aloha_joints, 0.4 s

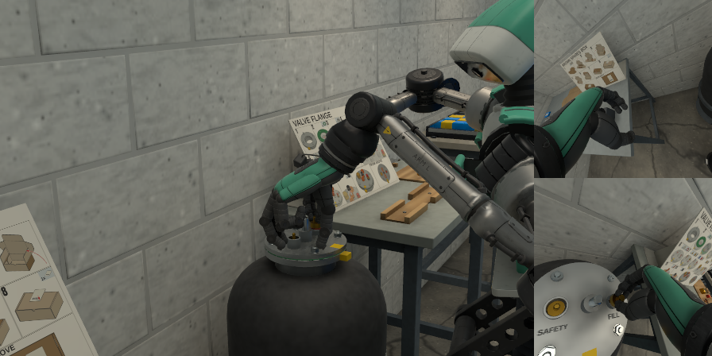R joints 111 42 -114 114 -120 89 -60, 499 -172 69, 1 1 -100, 71 -70 0, 7, tips 15 35 124, 23 55 125, 7 58 125, -10 40 58, -21 40 53. L joints 135 114 -96 137 81 -90 31, 339 399 231, 0 -1 -100, -99 -17 1, 44, tips 15 -17 125, 24 -76 125, 6 -77 125, -10 -40 66, -22 -39 60. Torso joints 252. Base. Camera 44 1247 567, 37 -89 -26, -93 -37 -3
[2.362, 1.988, -1.680, 2.393, 1.417, -1.572, 0.549, 0.46, 0.015, -0.017, 0.125, 0.024, -0.076, 0.125, 0.006, -0.077, 0.125, -0.010, -0.040, 0.066, -0.022, -0.039, 0.060, 1.937, 0.727, -1.988, 1.992, -2.087, 1.561, -1.054, 0.07, 0.015, 0.035, 0.124, 0.023, 0.055, 0.125, 0.007, 0.058, 0.125, -0.010, 0.040, 0.058, -0.021, 0.040, 0.053, 0.252, 0.000, 0.000, 0.000]

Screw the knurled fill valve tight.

[2.360, 1.991, -1.683, 2.394, 1.416, -1.569, 0.548, 0.46, 0.015, -0.017, 0.125, 0.024, -0.076, 0.125, 0.006, -0.077, 0.125, -0.010, -0.040, 0.067, -0.021, -0.040, 0.059, 1.918, 0.450, -2.012, 1.591, -1.625, 1.832, -0.424, 0.00, 0.016, 0.045, 0.121, 0.022, 0.050, 0.124, 0.006, 0.052, 0.122, -0.010, 0.042, 0.056, -0.021, 0.041, 0.051, 0.253, 0.000, 0.000, 0.000]
